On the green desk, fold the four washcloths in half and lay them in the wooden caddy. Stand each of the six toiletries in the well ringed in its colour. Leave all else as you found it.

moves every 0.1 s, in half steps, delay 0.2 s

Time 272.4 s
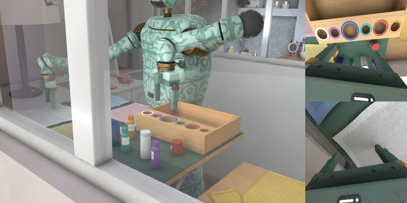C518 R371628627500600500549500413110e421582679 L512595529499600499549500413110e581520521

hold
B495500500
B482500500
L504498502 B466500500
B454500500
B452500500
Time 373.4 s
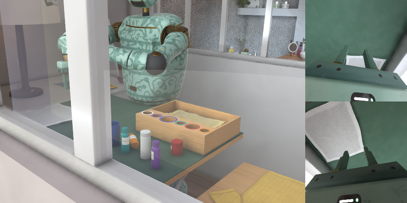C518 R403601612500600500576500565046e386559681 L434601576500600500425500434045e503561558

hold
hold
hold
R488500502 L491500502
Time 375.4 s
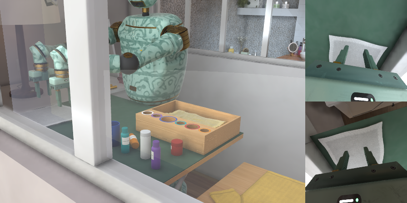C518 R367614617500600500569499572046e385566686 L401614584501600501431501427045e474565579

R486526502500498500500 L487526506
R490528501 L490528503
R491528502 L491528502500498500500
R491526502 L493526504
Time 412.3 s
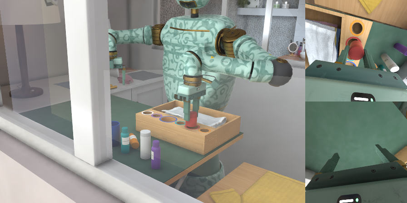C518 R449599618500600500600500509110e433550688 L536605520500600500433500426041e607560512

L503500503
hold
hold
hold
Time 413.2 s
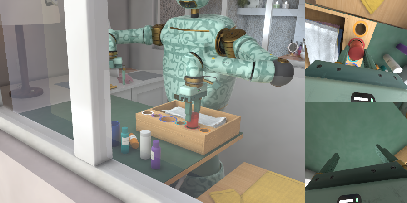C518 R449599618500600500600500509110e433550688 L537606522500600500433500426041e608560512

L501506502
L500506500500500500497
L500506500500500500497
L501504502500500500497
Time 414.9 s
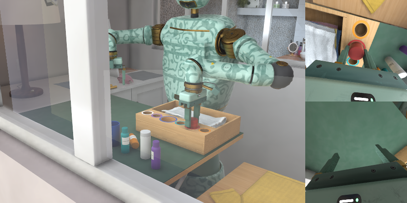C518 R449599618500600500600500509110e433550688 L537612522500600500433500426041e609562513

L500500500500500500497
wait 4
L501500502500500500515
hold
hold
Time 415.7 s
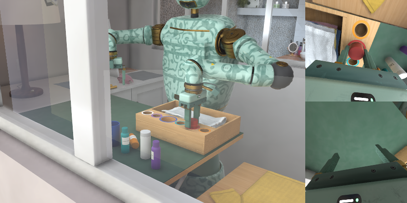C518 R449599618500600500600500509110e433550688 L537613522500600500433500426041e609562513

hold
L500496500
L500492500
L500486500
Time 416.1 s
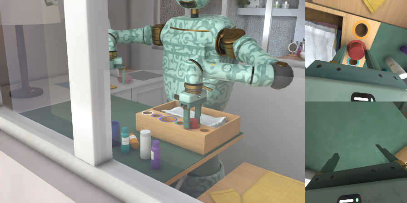C518 R449599618500600500600500509110e433550688 L537613522500600500433500426056e609562513

L500478500
L500472500
L501470502
L501470502
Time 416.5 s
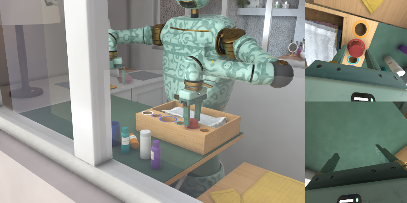C518 R449599618500600500600500509110e433550688 L537609522500600500433500426056e608561513

L500474500
L494480500
L484486500
L467490502
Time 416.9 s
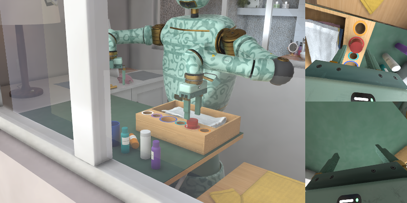C518 R449599618500600500600500509110e433550688 L537603522500600500433500426056e608559512

L449490501e443516491
L433492502500500500504
L420494502
L413494503
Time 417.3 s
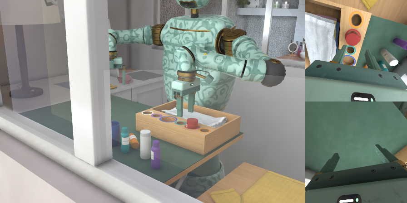C518 R449599618500600500600500509110e433550688 L528601522500600500433500426059e601560511

L410494502
L410496502498500501504
L418498502
L423500502
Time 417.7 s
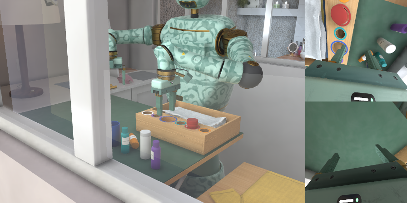C518 R449599618500600500600500509110e433550688 L510600522501600501433501426064e582561510

L428500501
L428502501498500501503
L425504501e429512531
L423508502
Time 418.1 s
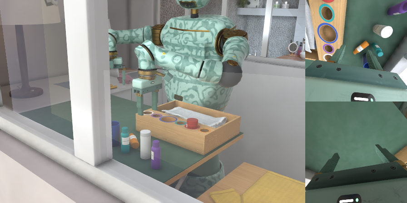C518 R449599618500600500600500509110e433550688 L494600523501600500433501426067e565561513

L426510502
L428510501500500503503
L430512501
L438514500
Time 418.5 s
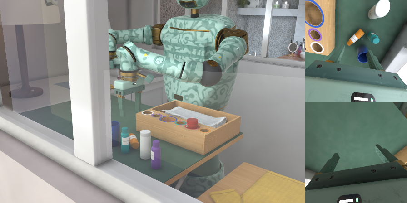C518 R449599618500600500600500509110e433550688 L478601523501600500433501426070e550563521

L448514500
L460514500
L473516499
L486516499
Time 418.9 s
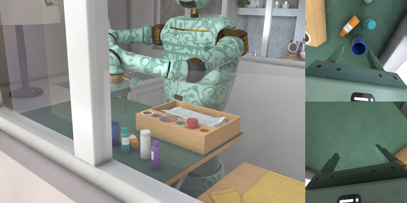C518 R449599618500600500600500509110e433550688 L465604523501600501433501426070e537562530

L494518500
L497524500
L500530500
L503532500
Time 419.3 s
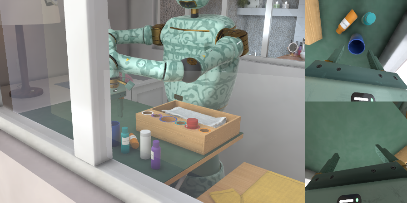C518 R449599618500600500600500509110e433550688 L462608523500600500433500426070e533563534

L503532500
L502532499
L501530502
L500524500
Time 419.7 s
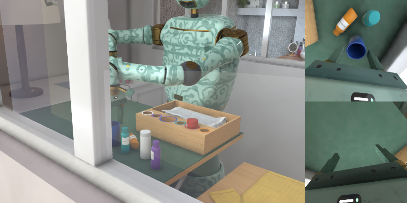C518 R449599618500600500600500509110e433550688 L462615523500600500433500426070e534566534

L500518500
L501512502
hold
hold
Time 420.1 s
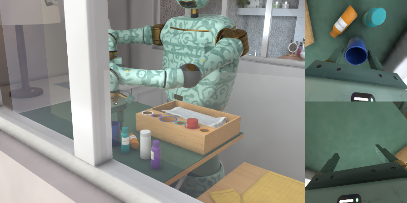C518 R449599618500600500600500509110e433550688 L462620523500600500433500426070e534568536

hold
L502498499500500500497
L502500499500500500497
L500500500500500500497
hold
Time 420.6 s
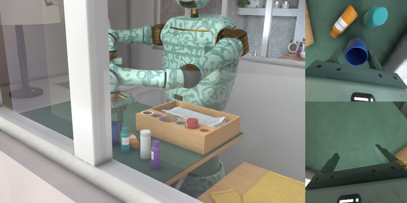C518 R449599618500600500600500509110e433550688 L462621523500600500433500426067e534569536

L501498502500500500497
hold
L500498500500500500497
L500498500
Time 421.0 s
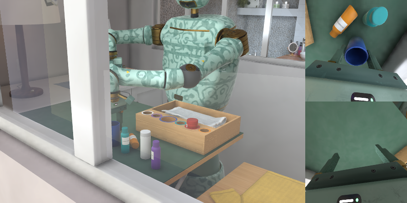C518 R449599618500600500600500509110e433550688 L462621523500600500433500426061e534569536

L501498502500500500497
hold
L500500500500500500497
L500500500
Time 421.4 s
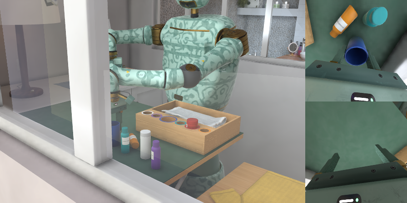C518 R449599618500600500600500509110e433550688 L462621523500600500433500426056e533569536

L500500500500500500497
L500500500500500500497
L500500500498500501497
L500500500498500501497
L501500502500500500497
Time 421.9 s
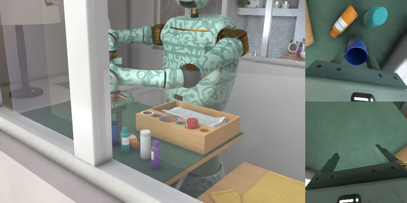C518 R449599618500600500600500509110e433550688 L462621523500600500433500426055e533568536

L501494502500500500497
L501486502500500500497
L502476499500500500497
L502468499500500500497
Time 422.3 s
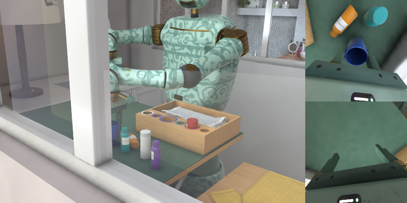C518 R449599618500600500600500509110e433550688 L462620523500600500433500426055e534569536

L500464500500500500497
L500462500500500500497
L503460500500500500497
L505460503500500500497
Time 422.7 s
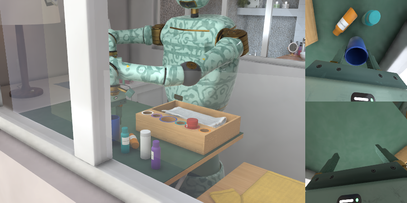C518 R449599618500600500600500509110e433550688 L462614523500600500433500426055e534566535

L508458506500500500497
L513458510500500500497
L519462513502500499497
L522468513502500499497
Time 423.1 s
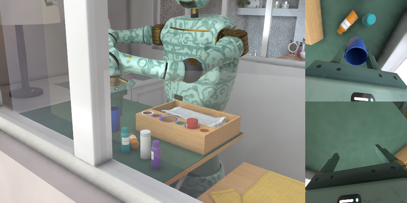C518 R449599618500600500600500509110e433550688 L463605524500600500433499426055e534563533

L526476515500500500497
L534482516
L546488514
L558490516502500499500
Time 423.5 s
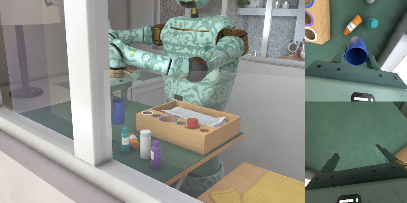C518 R449599618500600500600500509110e433550688 L468599527499600499433499426055e538561528

L570492517
L577492516
L577494516
L575496518
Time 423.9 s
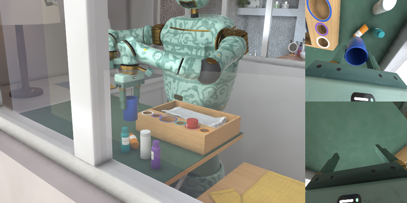C518 R449599618500600500600500509110e433550688 L481597530499600499433499426055e549561521

L572498520
L572500523e557502481
L572502526
L570502524
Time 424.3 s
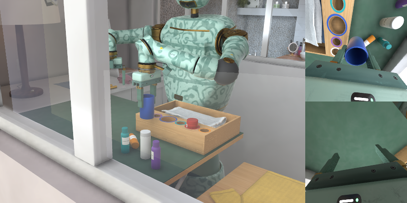C518 R449599618500600500600500509110e433550688 L496596534499600499433499426055e562559514

L563504522
L551506520
L537506516
L522506510
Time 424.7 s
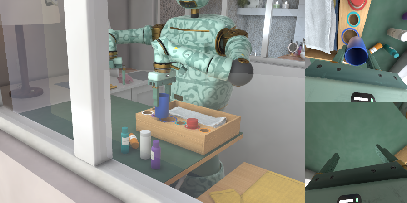C518 R449599618500600500600500509110e433550688 L510597539499600500433499426055e574559511

L514508507
L510508505500500500497
L508508504500500500497
L505506503500500500497
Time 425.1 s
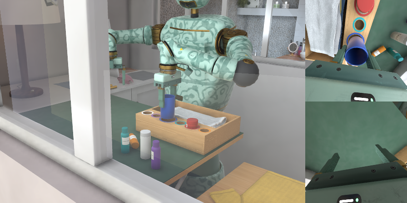C518 R449599618500600500600500509110e433550688 L514599541500600500433500426055e578560510

L504504502500500500497
L501500502500500500497
L500498500500500500497
L500498500500500500497
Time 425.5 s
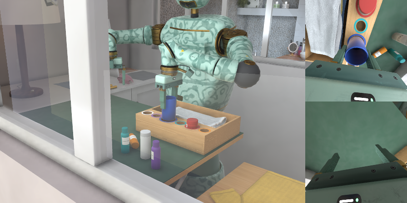C518 R449599618500600500600500509110e433550688 L515601541500600500433500426055e579561510

L500500500500500500497
L500500500500500500497
L500500500500500500497
L500500500500500500497
L500502500500500500497
L500502500500500500497
L500504500500500500497
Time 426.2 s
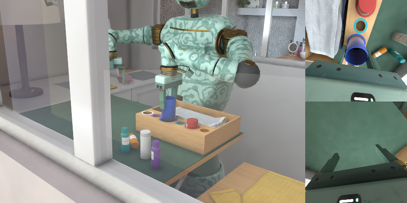C518 R449599618500600500600500509110e433550688 L515601541500600500433500426055e579561510

L501506502500500500497
L501508502
L501506502
hold
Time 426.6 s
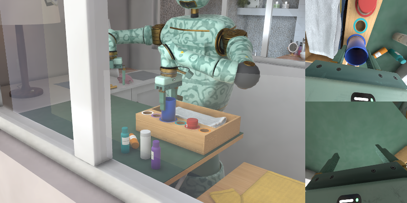C518 R449599618500600500600500509110e433550688 L515602541500600500433500426055e579562510

hold
L500498500500500500497
L500498500500500500497
L500500500500500500497
L501504502500500500497
L501508502500500500497
L501510502e501516504
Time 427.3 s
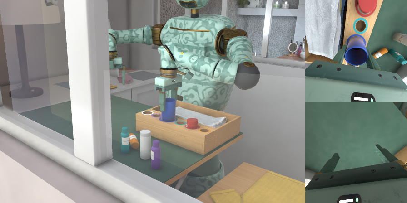C518 R449599618500600500600500509110e433550688 L515603541500600500433500426055e579562511

L500510500
L500512500
L501510502
L501508502500500500497
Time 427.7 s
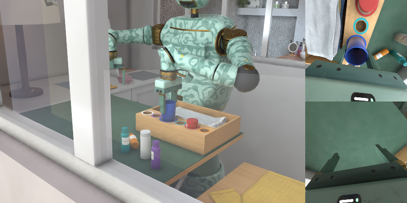C518 R449599618500600500600500509110e433550688 L515605541500600500433500426055e580565511

hold
L500500500500500500497
L500500500500500500497
L501500502500500500497
L501498502500500500497
hold
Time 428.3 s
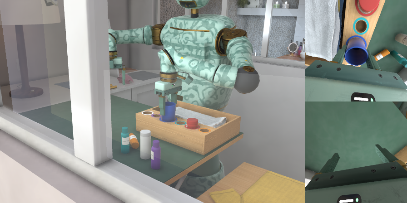C518 R449599618500600500600500509110e433550688 L515607541500600500433500426055e580566512

L500498500500500500497
L500500500500500500514
hold
hold
